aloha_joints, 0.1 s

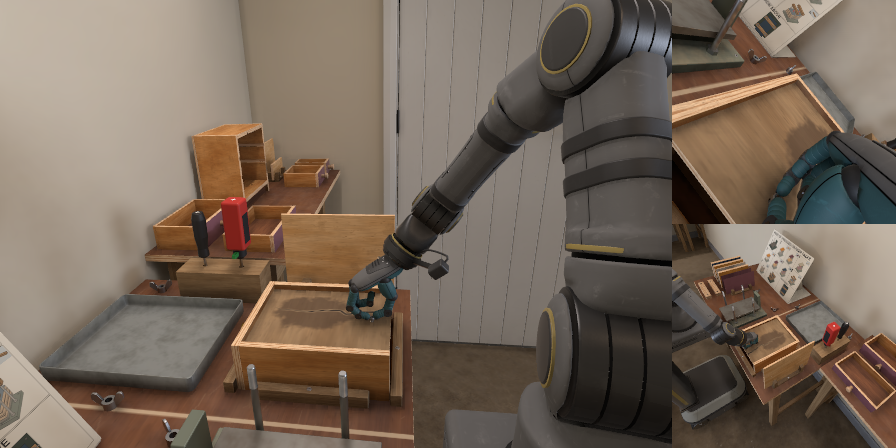R joints 100 23 32 122 42 37 -111, 276 -297 76, 0 0 -100, 99 11 0, 0, tips 15 28 90, 16 45 92, 5 37 57. Torso joints 529. Base. Camera 235 296 479, 14 -92 -36, -99 -14 -4
[1.746, 0.396, 0.556, 2.128, 0.738, 0.654, -1.939, 0.00, 0.015, 0.028, 0.090, 0.016, 0.045, 0.092, 0.005, 0.037, 0.057, 0.529, 0.000, 0.000, 0.000]

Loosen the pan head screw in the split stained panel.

[1.745, 0.389, 0.556, 2.126, 0.737, 0.661, -1.933, 0.00, 0.015, 0.031, 0.089, 0.016, 0.043, 0.090, 0.005, 0.037, 0.057, 0.529, 0.000, 0.000, 0.000]
